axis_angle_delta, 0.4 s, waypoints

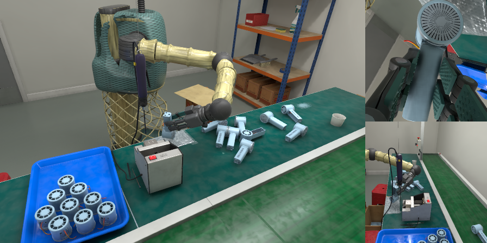R 446 -612 130, -88 7 -47, 3 -98 -20, 28. Camera 721 -1447 672, -22 82 -52, 96 28 2

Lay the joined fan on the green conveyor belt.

position: 2.6 -1.4 0.4; rotation: -0.04 -1.00 -0.04 6.0; gripper: 0.0
